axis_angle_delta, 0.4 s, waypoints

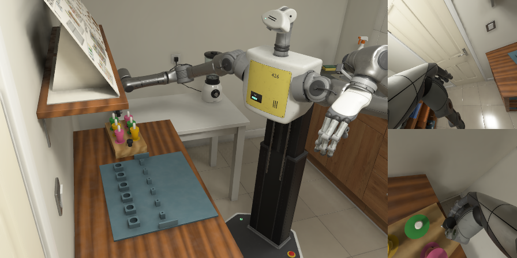R 403 -820 987, -1 25 -97, 9 -96 -25, 26, tips 15 30 134, 26 73 135, 7 72 135, -11 47 60. L 510 482 1427, 0 0 -100, -100 0 0, 104, tips 9 10 133, 25 -112 135, 7 -113 135, -11 -113 131. Base. Camera 1328 793 1901, -60 -63 -49, -73 68 2

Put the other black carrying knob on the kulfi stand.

right position: 0.1 0.1 -0.1; rotation: -0.38 0.92 0.00 0.3; gripper: 1.1; thumb: 0.1 1.7 -0.4; index: -0.2 -1.0 -0.3; middle: 0.0 -0.9 -0.3; ring: 0.0 0.0 0.0
left position: 0.0 0.0 0.0; rotation: -0.98 -0.14 0.11 0.1
base: 0.0 0.0 0.0
